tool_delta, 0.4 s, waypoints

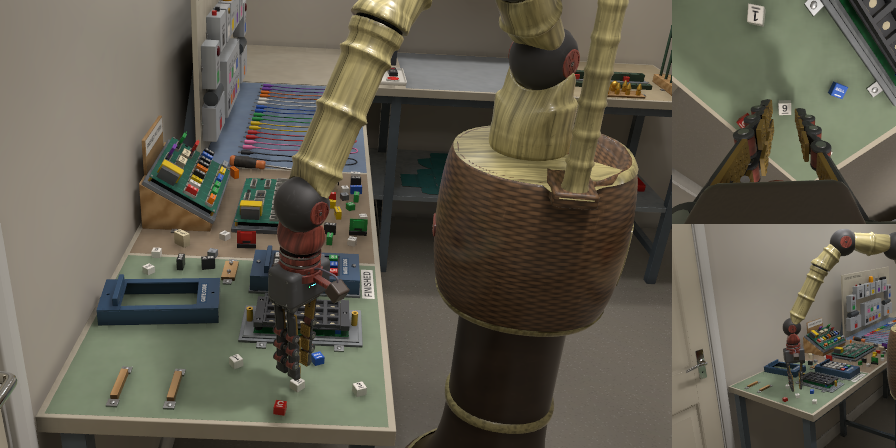R -28 736 985, 0 100 0, 65 0 76, 27. Base. Camera 797, 2 44 90, 100 -5 0

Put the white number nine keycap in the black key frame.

R499501519500500502500 B500500500
